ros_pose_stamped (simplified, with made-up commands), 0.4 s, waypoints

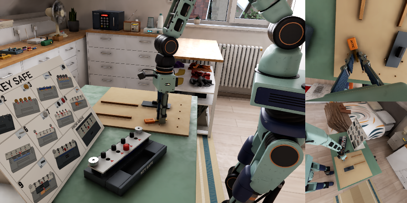R 407 155 29, 0 -1 -100, 60 -80 1, 21. Base. Camera 120 995 476, 33 -86 -40, -92 -38 5
pose: {position: {x: 0.4068, y: 0.1546, z: 0.0291}, orientation: {x: 0.949, y: 0.315, z: 0.001, w: 0.004}}
gripper: {position: 0.0211}
base: {forward: 0.0000, left: 0.0000, turn_left: 0.000}

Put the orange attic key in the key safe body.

pose: {position: {x: 0.4069, y: 0.1544, z: 0.0289}, orientation: {x: 0.951, y: 0.311, z: 0.001, w: 0.004}}
gripper: {position: 0.0001}
base: {forward: 0.0004, left: -0.0004, turn_left: 0.000}
